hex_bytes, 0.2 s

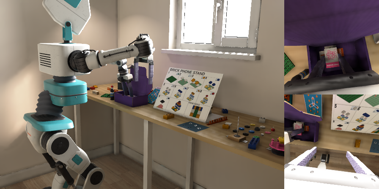R 10 282 1683, 0 100 0, 63 0 -78, 128. L -91 430 1919, 20 97 16, 63 0 -77, 54. Base. Camera 480, 0 21 98, 100 -1 0

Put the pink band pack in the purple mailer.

8008008008008008005007FB8018018008008007EC800800800
